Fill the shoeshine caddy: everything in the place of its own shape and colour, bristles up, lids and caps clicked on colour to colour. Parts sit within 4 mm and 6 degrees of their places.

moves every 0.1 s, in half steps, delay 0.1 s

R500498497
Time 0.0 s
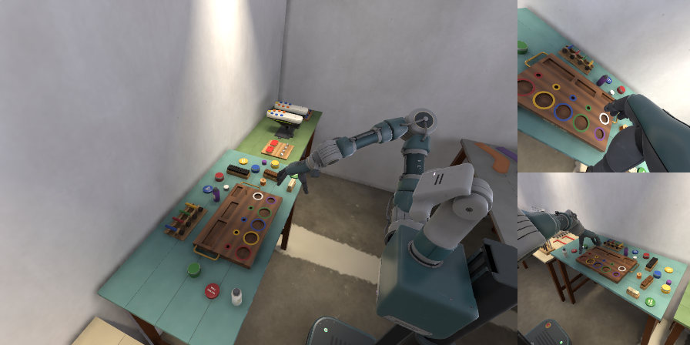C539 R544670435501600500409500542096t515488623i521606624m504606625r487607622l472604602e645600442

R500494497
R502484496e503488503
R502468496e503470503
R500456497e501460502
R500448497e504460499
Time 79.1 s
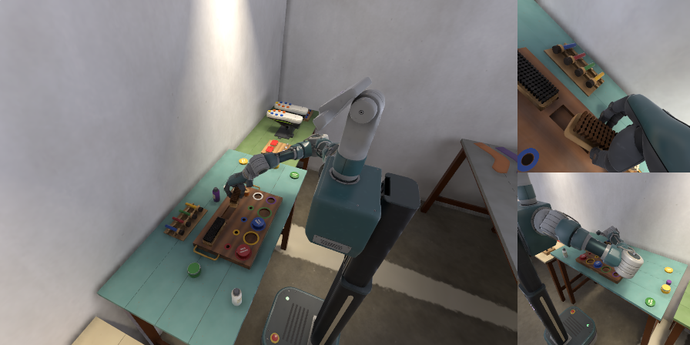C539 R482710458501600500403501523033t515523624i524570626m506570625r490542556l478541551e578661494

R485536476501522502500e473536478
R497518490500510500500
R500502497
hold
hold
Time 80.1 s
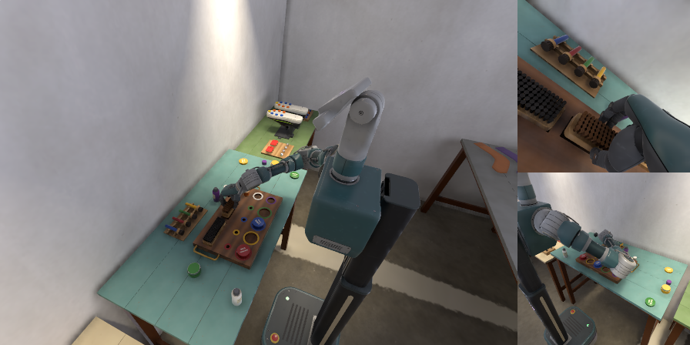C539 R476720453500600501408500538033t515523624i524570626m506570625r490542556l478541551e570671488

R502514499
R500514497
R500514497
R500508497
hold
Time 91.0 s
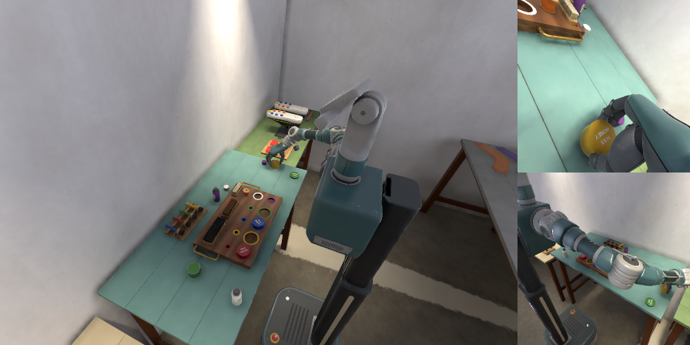C539 R538729550499600502401499487045t514517624i525577625m504577625r490543556l478542551e604648495

R506524491
R504508495e494498502
R500490500
R500474500
R500462497
R501470494
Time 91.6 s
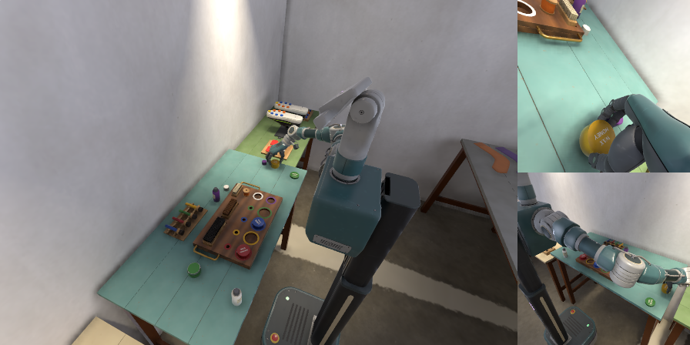C539 R537727551500600501401500487045t514516624i525577625m504577625r490543556l478542551e604645496

hold
hold
R500498497
hold
hold
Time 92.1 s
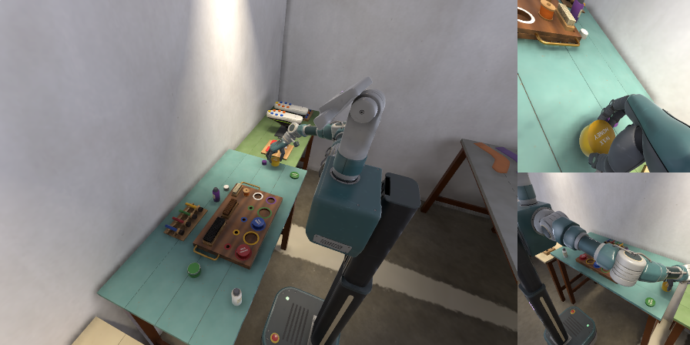C539 R537724551500600501401500487045t514516624i525577625m504577625r490543556l478542551e605642496

R502496496
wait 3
R496494478500494500500t505547481i497476494m502477492
R491492454500488500500t504543484i497478495m502479493
R487490432500478500500t504541487i497480496m501480494
R483488418500470500500t504538488i496481496m500481494
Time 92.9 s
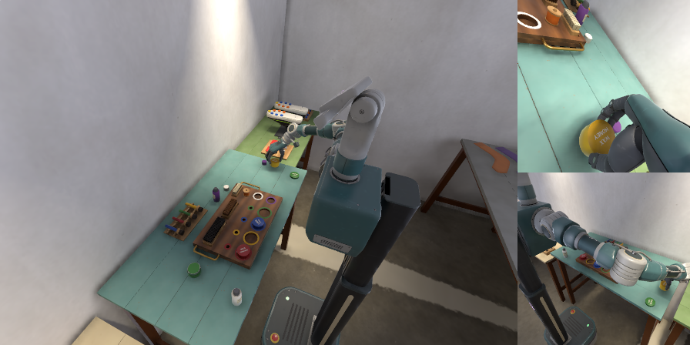C539 R536723547500600501402500483046t514516624i526577625m505577625r490543556l478542551e606640497

R480486410500464500500t504537489m500481495
R480488407500464500500t503536490i497482497m501482495
R479488406500464500500t503535490
R480488407500464500500
R479486408500464500500
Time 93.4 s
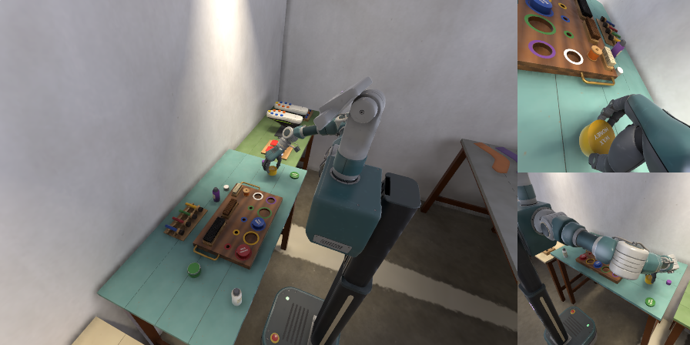C539 R531721523500600501412501453046t514516624i525577625m505577625r490543556l478542551e609631497

R480488407500464500500t503534491
R480488407500464500500i497483497
R480488407499464498500t504533491m500483495
R480488407497464500500
R479488408498464501500
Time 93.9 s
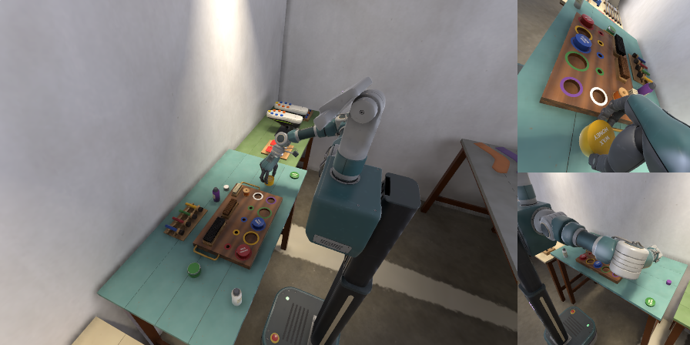C539 R525718499500600501433501426046t514516624i526577626m505577625r490543556l478542551e608633497

R479488408500464500500
R480488407500464500500e480546497
R480490407500464500500e473548498
R480490407500464500500
R480490407499464498500
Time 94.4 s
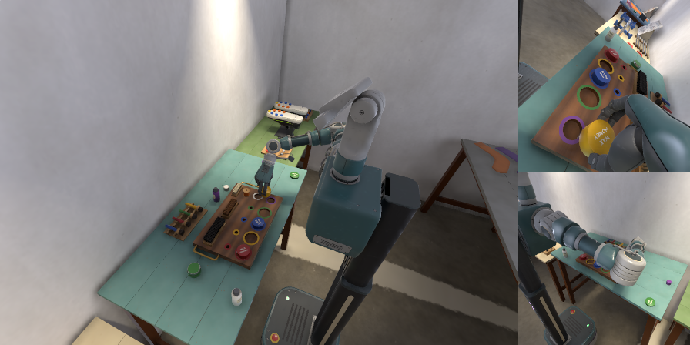C539 R519715474500600501462501408046t514516624i526577626m505577625r490543556l478542551e603645496

R479490408499464498500
R479490408499466498500
R480492407500464500500
R480492407500464500500
R480494407500464500500
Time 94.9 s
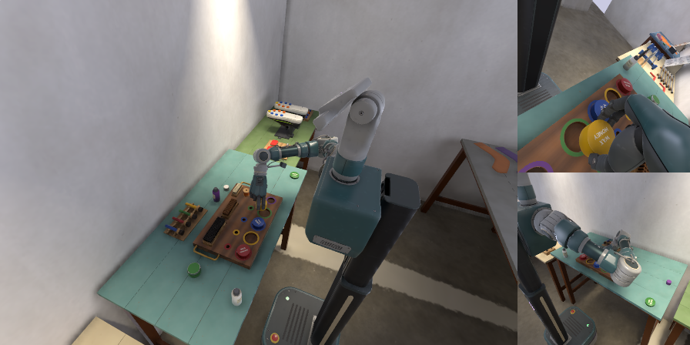C539 R514713450500600501495501400046t514516624i526577626m505577625r490543556l478542551e589661493

R480496407500464500500
R480496407499464498500
R480500407497466500500
R480504410498466501500
R485514424500468500500
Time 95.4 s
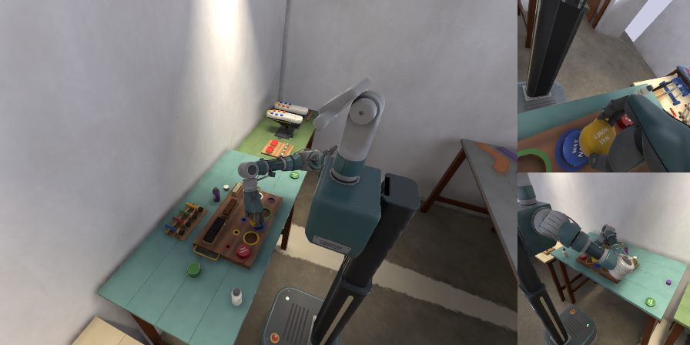C539 R508712425500600501529501404046t514516624i526577626m505577625r490543556l478542551e567675484

R488520441500476500500
R493514468500486500500
hold
R502500499
hold
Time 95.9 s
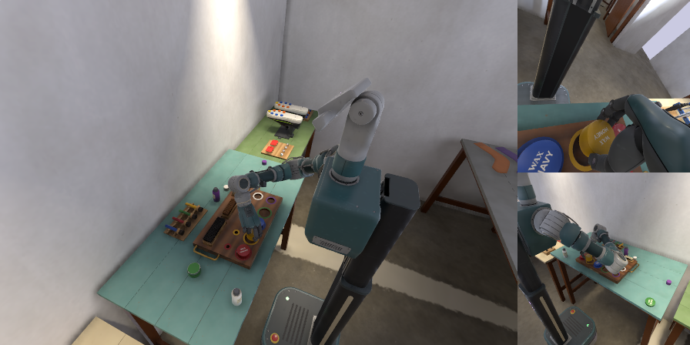C539 R505715413500600501546501411046t514516624i526577626m505577625r490543556l478542551e555680477

hold
hold
R502500499
R502502499
hold
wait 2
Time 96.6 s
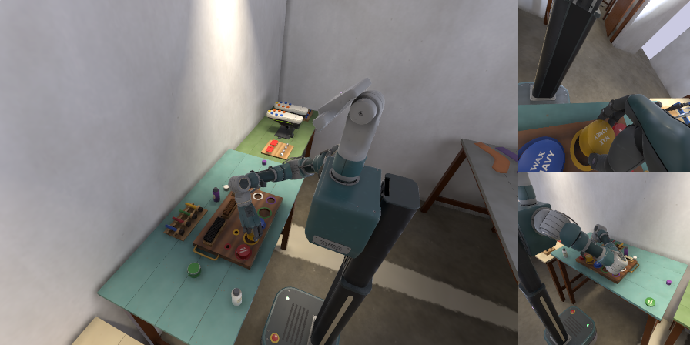C539 R505716413500600501546501411046t514516624i526577626m505577625r490543556l478542551e556680477

R491506502497500500500
R486512505494500499500
R490514503
R497514500
R500512497
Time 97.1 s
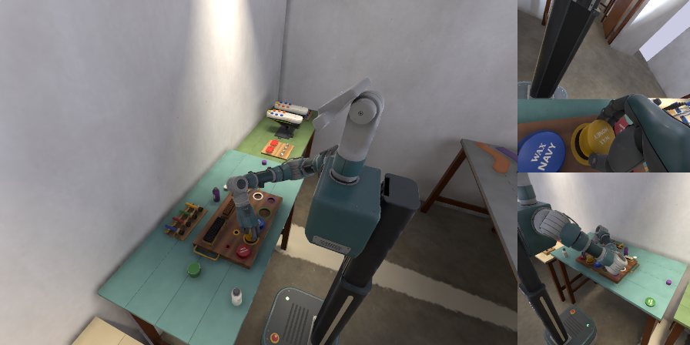C539 R503718414501600498546498411046t514516624i526577626m505577625r490543556l478542551e556680476

R500512497
R500514497
R500514497
R500516497
R502516499
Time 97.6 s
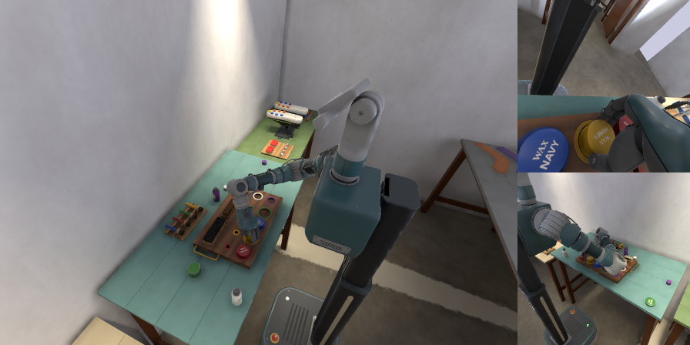C539 R503722414501600498546498411046t514516624i526577626m505577625r490543556l478542551e556681476

hold
hold
R500500497
hold
Rt503525495i497487498m501487497
